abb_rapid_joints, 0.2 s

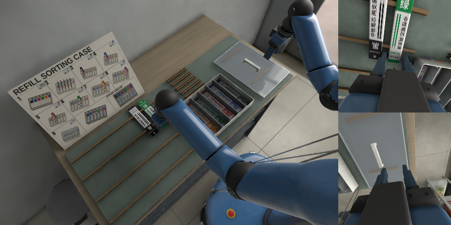R joints 34 -2 117 3 -110 -24, 376 -402 108, 10 -1 -99, -15 -99 0, 44. L joints -10 12 86 0 -89 2, 543 138 36, 17 -2 -99, -13 -99 0, 44. Torso joints 709. Base. Camera 246 395 830, 35 -34 -87, -76 -65 -5
T_ROB_R: MoveAbsJ [33.8,-1.8,116.9,2.6,-109.9,-23.9], vmax, fine, tool0;
T_ROB_R: g_MoveTo 44.0;
T_ROB_L: MoveAbsJ [-9.7,12.1,86.5,-0.3,-88.8,2.0], vmax, fine, tool0;
T_ROB_L: g_MoveTo 44.3;
Set_torso [708.7];
Set_base [0.0,0.0,0.0];

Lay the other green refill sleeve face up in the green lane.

T_ROB_L: MoveAbsJ [-9.7,12.0,85.9,-0.3,-88.1,2.0], vmax, fine, tool0;
